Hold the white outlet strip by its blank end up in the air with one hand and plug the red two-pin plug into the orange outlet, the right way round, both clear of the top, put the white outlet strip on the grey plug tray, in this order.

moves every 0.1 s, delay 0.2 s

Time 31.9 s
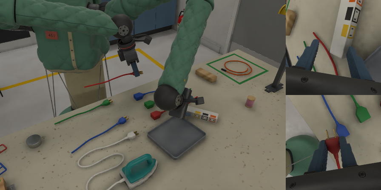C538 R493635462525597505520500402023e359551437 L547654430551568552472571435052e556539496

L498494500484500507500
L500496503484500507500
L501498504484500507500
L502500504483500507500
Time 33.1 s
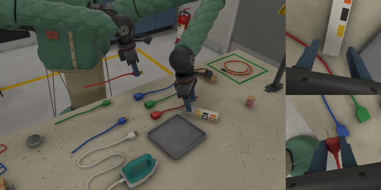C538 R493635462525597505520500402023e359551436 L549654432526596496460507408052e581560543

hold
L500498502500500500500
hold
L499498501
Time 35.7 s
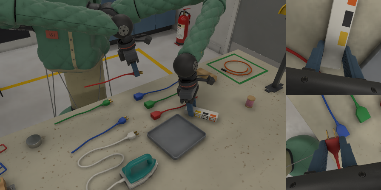C538 R493635462525597505520500402023e359551436 L551663432524597490460500408033e584566547

R511498471500502500500 L499472500499515500500
R514498464500504499500 L497471501500523500500
R517498458499505499500e516514498 L495470501500528500500
R518499454499506500500e519514499 L493472502500530499500
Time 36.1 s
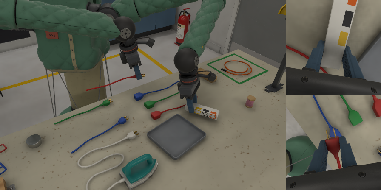C538 R496635455525597505519500402023e360554435 L551657431522597488451500413033e582562550

R520499452499507500500e522516499 L491474503500532500500
R520499453500507500500e524518499 L489476504500532500500
R523498453499507500500 L484477505500532500500
R525499459499507499500 L481480507500531500500
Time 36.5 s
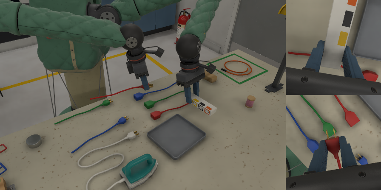C538 R504635436525597503511500401023e366558435 L549646432515597480419500441033e581557558

R527499470499506499500 L478484509500529500500
R527498482499504500500 L477487510500525500500
R523497493499503500500 L480490508500519500500
R515498499 L486492506500511500500
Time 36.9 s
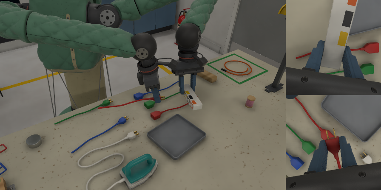C538 R515636418525597501501501400023e376564436 L542639434505597475402500482033e581557564

R507498501 L491495504500505500500
hold
hold
hold
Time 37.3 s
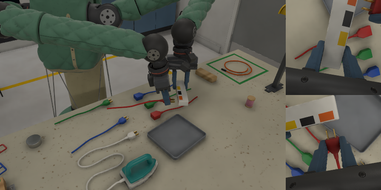C538 R522635416525597500499500400023e384566438 L535636437500597475400501501033e581558566

L500498501499500500500
hold
hold
R498498501
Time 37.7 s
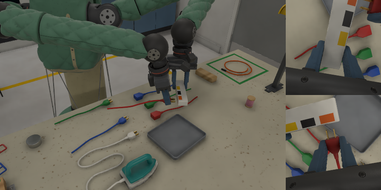C538 R522635416525597500499500400023e384566438 L536636437500597475400500501033e581558566

hold
hold
hold
R502497501
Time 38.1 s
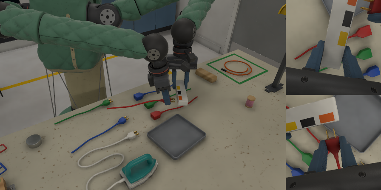C538 R522635416525597500499500400023e383566438 L536636436500597474400500501033e581558566

R505496501
R505497501
R503498500
R502498500
R502498501
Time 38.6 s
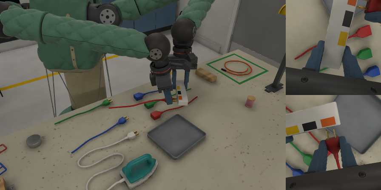C538 R524635416525597500499500400023e385566439 L536636437500597474400500501033e581558566

R504498502 L498498501500501500500
R505498502 L497498501500503500500
R506498502 L496498501500505500500
R507498501499500499500 L496499501500506500500
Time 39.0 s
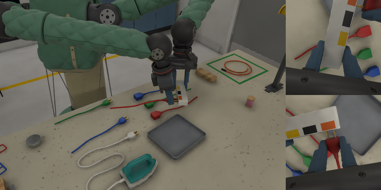C538 R525635416525597500499500400023e387567439 L536636436500597474400500502033e581558566

L496499501
L495498501500504501500
R501497502
hold
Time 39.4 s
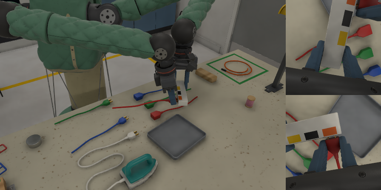C538 R527635416525597499498499400023e389567440 L536636436500597475400501504034e581559566

hold
Re507516498
Re506525495
R502498502e506529494
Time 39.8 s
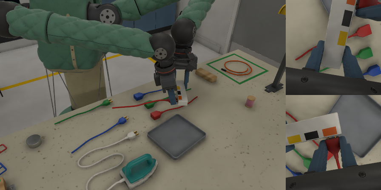C538 R527635416525597499498499400023e389567440 L535636436500597475400501504034e581559566

R502498502501500499500e508526496 L496499501500505501500
R503498502503500501500 L495499502500507500500
R504498503504500502500 L495499503500509500500
R505498502498500496500 L495499503500513500500
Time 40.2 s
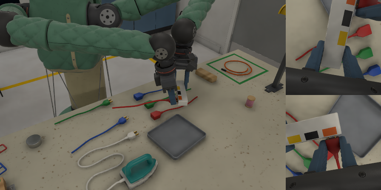C538 R527635416524597500498500400023e388573438 L536636436500597475400501505034e581559566

R504498502493500491500 L495498503500516499500
R503497502499499497500 L493498502499515499490
R503497502506499504500e521524505 L493498502499511500490
R505499503501500499500e512528498 L495499502500508501490
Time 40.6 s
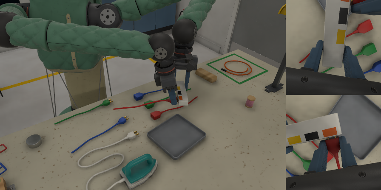C538 R528635416527596497498497400023e387574437 L536636437499597475401503517037e581560566

R505500502494500493500 L496499501500506501490
R503498502499500497500 L494497501500505501490
R502497503506500504500e523518507 L494497502499505501500
R504498503502500501500 L496498502500506501500
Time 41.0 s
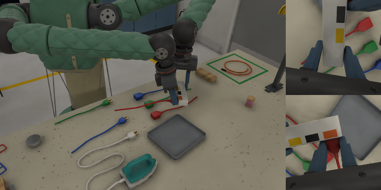C538 R528635416527596497499497400023e387579436 L536636437498597475402504521038e582560567

R504500502496500496500 L496499501500507501500
hold
R502498503500499498500 L493497502
L494497502500501502500e502504496
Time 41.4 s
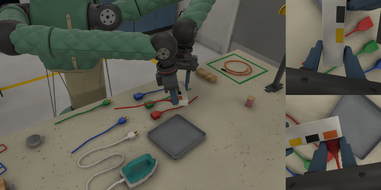C538 R529635416525597498498498400023e389580436 L536636437499597475403504522038e581561567

L496498501499497503500
R502499502 L496498499499494503500
R500498502501501499500 L497498499499492502500
R498498502 L499497499499489502500
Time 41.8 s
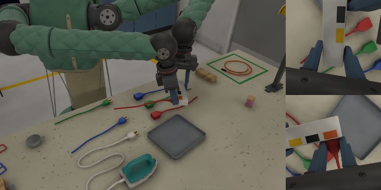C538 R529635416525597499499499400023e389581436 L535636437499597475402503517038e581559567

R498498502500501500500 L501497500499487503500
L500497500500491502490
R498498501 L500498501500497501490
L500498500500500500490
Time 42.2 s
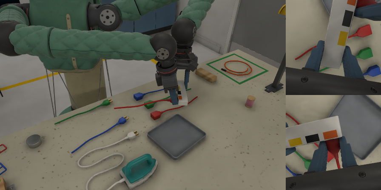C538 R529635416525597499498499400023e389581436 L536636437500597475400500500034e580558566

L500498500499500499490
hold
hold
R498498501500500500515 L500497501500499500500
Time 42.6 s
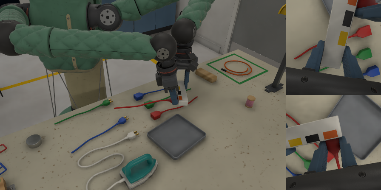C538 R529635416525597499498499400023e389581436 L536636437500597474400500501033e581558566

hold
hold
hold
L499498501
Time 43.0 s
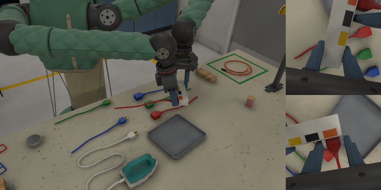C538 R528635416525597499498499400038e389581436 L536636437500597475400500500033e580558566

R498494501
R496486501
R492476501 L500499495499502500500
R488469502 L501502487499505500500
R480471502 L502504479500510500500
R469478502 L503506473500514500500
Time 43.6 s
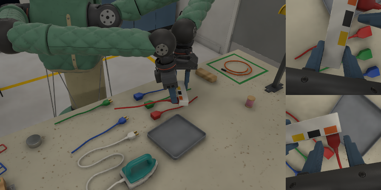C538 R527630416525597499498499400038e387578436 L536636436500597474400500501033e581559566

R461486500 L504506471500517500500
R461492501 L503506471500518499500e513550468
R469496502 L502504476500517499500
R479497502 L502504482499514500500
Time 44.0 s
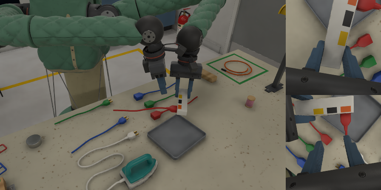C538 R516621416525597499498499400038e376572433 L538639425495597475402500520033e586572556

R486498502 L503502486499511500500e504528482
R489498502 L503502487499511500500e498500480
L502503484500513500500e493472478
R496498501 L501503481500514500500e488454474
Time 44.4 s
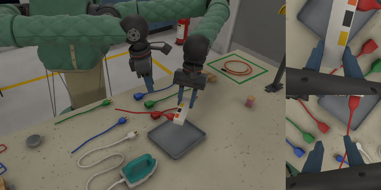C538 R506620416525597499498499400038e365571430 L539642415490597477409500542033e588586546

L501506478500515500500e485453469
L503512476499517500500e486467465
L504520477499516500500
L503530484499511500500
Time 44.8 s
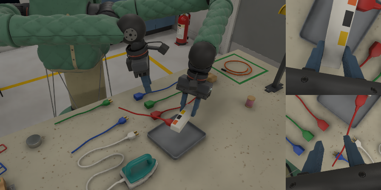C538 R504620416525597499498499400038e364571430 L540644408486597480418500557033e585572538

L501533492499506500500
L500526498
L499516501
L499509502500500500500
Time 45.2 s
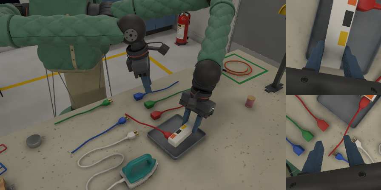C538 R505621416525597499498499400038e365571430 L541656400483597483429500571033e582569528

L499504501
hold
R499499501
hold
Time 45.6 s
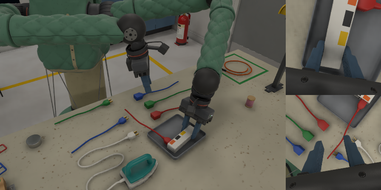C538 R505620416525597499498499400038e364571430 L541662399482597483430500571033e582570526

hold
L499499502
L499499502500500500512
hold
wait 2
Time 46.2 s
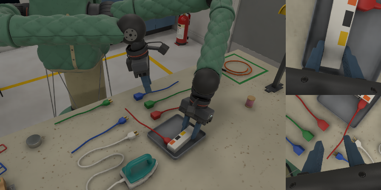C538 R505620416525597499498499400038e364571430 L541662400482597483430500571033e582570527

L500495502
L500487503
L501477504
L502467504
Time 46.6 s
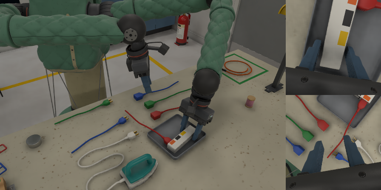C538 R505621416525597499498499400038e364571430 L541662400482597483430500571045e582571527

L503462505
L503459505
L503462505
L503469505
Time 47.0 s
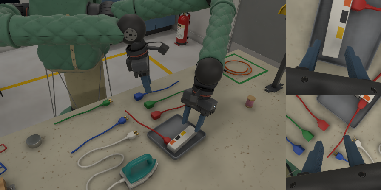C538 R505620416525597499498499400038e364571430 L543649401482597482430500571045e583570532

L502478504e497492498
L500489502
hold
L499499502
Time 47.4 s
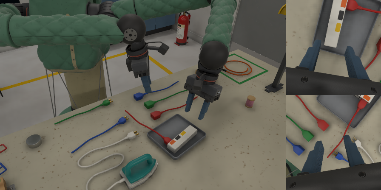C538 R505620416525597499498499400038e364571430 L544639402482597482430500571045e583568534

hold
hold
hold
hold
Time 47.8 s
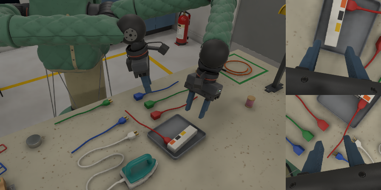C538 R505621416525597499498499400038e364571430 L544638402482597483430500571045e583567534

hold
hold
hold
hold
